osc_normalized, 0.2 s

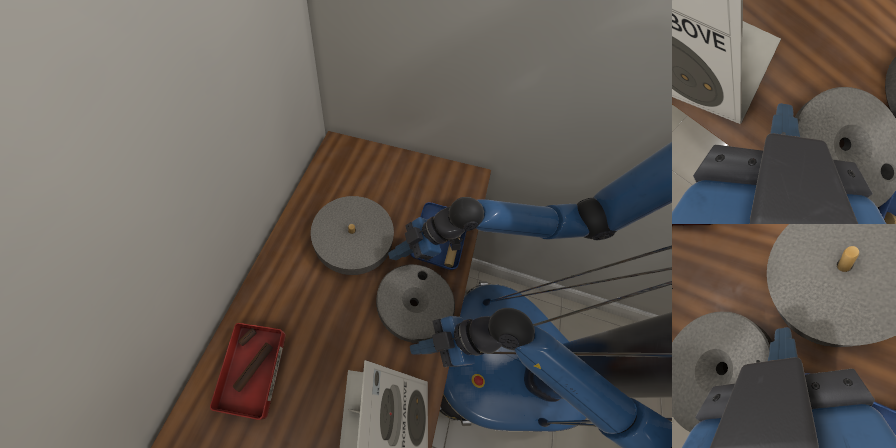R 517 76 66, 51 43 -74, 63 -78 -2, 0. L 368 269 66, 55 38 -74, 59 -81 1, 0. Base. Camera 428 429 861, 31 -39 -87, -86 -51 -8

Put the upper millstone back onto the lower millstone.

[-0.007, -0.002, -0.131, 0.000, 0.000, 0.000, 1.00, 0.001, -0.007, -0.128, 0.000, 0.000, 0.000, 0.99, 0.000, 0.000, 0.000]
